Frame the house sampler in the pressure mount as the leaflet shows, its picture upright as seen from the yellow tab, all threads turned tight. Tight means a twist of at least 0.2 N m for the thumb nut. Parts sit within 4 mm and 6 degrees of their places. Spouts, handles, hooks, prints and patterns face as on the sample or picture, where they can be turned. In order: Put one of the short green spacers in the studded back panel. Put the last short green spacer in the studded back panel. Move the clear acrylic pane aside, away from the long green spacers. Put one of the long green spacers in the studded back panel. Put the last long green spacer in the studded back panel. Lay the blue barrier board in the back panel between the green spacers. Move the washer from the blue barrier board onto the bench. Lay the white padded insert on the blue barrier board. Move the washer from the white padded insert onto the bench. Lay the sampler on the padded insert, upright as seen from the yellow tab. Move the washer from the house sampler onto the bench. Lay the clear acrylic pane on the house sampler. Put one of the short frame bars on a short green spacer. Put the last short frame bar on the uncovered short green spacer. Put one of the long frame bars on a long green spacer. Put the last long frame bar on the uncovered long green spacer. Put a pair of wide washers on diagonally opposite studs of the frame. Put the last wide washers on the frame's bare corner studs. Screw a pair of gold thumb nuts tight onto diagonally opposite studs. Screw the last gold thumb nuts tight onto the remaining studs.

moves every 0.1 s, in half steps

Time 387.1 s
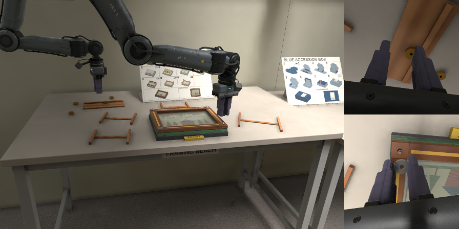C522 R554600505500600500411500454021e471532475 L409600573500600500454500589034e321536554

R503516495
R504528491
R505530493
R503524495
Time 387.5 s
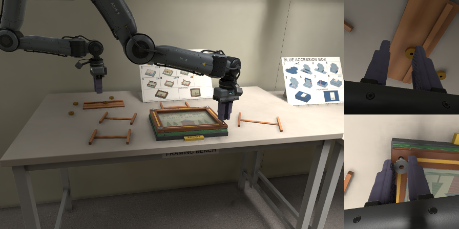C522 R555605503500600500411500454021e473531474 L409600573500600500454500589034e321536554

R502518498
R500516498
hold
hold
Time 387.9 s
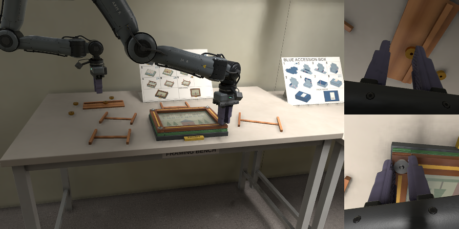C522 R555608503500600500411500454021e474530474 L409600573500600500454500589034e321536554

hold
R500506500
R500510500500500500513
hold
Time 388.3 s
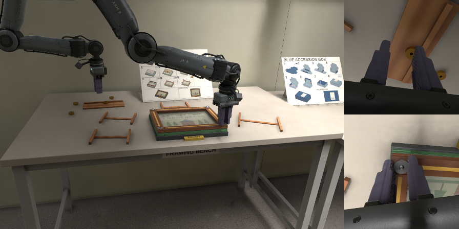C522 R555609503500600500411500454021e474530474 L409600573500600500454500589034e321536554

hold
hold
hold
hold
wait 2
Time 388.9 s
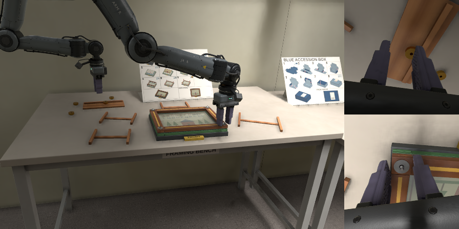C522 R555609503500600500411500454034e475530474 L409600573500600500454500589034e321536554

R500492502 L487500484500508500513
R500480500 L471500463500516500500
R498470500 L453500444500524500500
R498464500 L445500433500530500500
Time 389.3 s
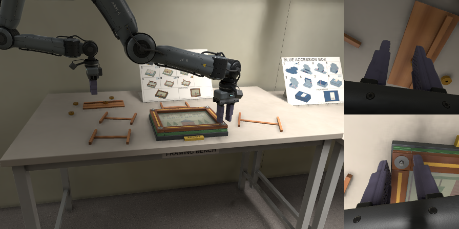C522 R555605503500600500411500454034e473531474 L403600565500600500465500593034e314533556

R500468500 L453500442500526500500
R502476500 L466500459500518500500
R502488500 L484500479
L497500494498502500500
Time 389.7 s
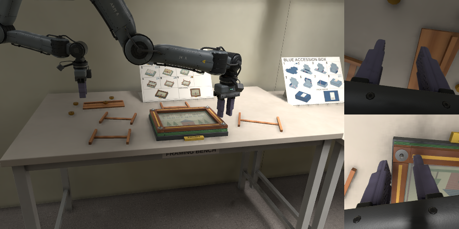C522 R555600503500600500411500454034e472531475 L395600556500600501478499598047e306529564

R500500500
hold
B500501500
L500500500 B501509500
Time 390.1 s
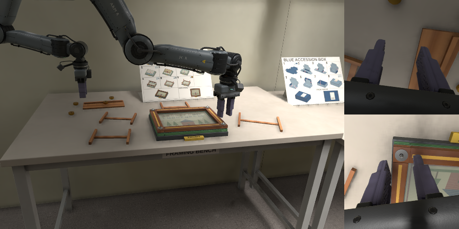C522 R555600503500600500411500454034e472531475 L395600556500600500479500598047e306529562

B502523500
B503538500
B503548501
B503551501
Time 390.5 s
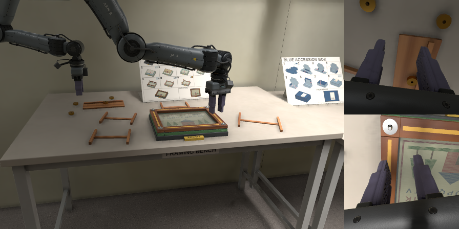C522 R546600515500600500411500454034e463531487 L386600568500600500478500598047e297530574

B503547500
B503537500
B502522500
hold
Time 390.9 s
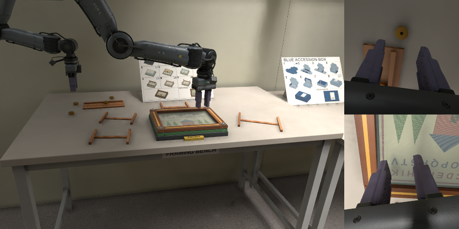C522 R535600529500600500411500454034e452531500 L375600582499600500478500598047e287529587

hold
hold
hold
hold
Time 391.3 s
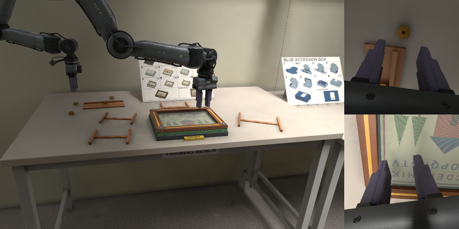C522 R536600528500600500411500454034e453531499 L376600581500600500478500598047e287530587

hold
hold
hold
L498518500
